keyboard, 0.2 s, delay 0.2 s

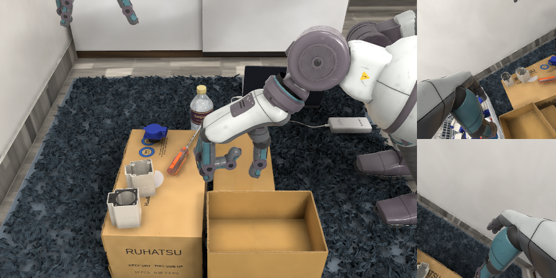R -235 341 843, 0 100 0, -100 0 -1, 119, tips 21 -13 152, 30 130 154, 6 130 155. L 37 488 521, 1 100 0, 99 -1 12, 40, tips 22 -15 153, 22 -96 155, 8 -54 93. Camera 925, 0 62 78, 100 0 0

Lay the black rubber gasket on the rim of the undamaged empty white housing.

L> a38 f14 w20 q2 x23 thumb 0 -7 0 index 0 3 0
